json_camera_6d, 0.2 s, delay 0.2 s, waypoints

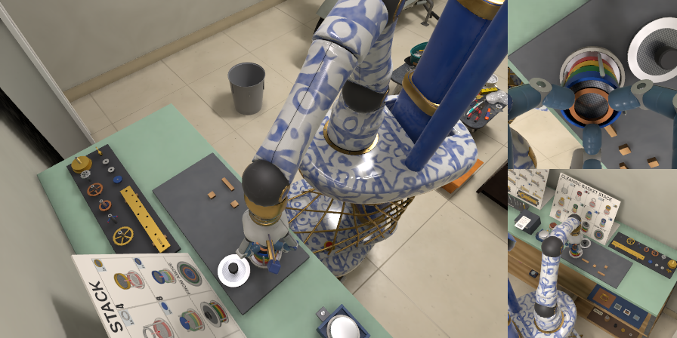R 24 162 696, 2 56 83, -93 -29 22, 34, tips 0 -26 133, 21 12 132, -21 12 132. Camera 737, -3 -56 -83
{"arm": {"position": [0.024, 0.162, 0.696], "rotation": [-0.364, 0.775, -0.517, -0.931, -0.289, 0.223], "gripper": 0.034, "thumb": [0.000, -0.026, 0.133], "index": [0.021, 0.012, 0.132], "middle": [-0.021, 0.012, 0.132]}}

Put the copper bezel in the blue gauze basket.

{"arm": {"position": [0.024, 0.162, 0.696], "rotation": [-0.364, 0.774, -0.518, -0.931, -0.289, 0.222], "gripper": 0.019, "thumb": [0.000, -0.025, 0.132], "index": [0.020, 0.011, 0.131], "middle": [-0.020, 0.011, 0.131]}}
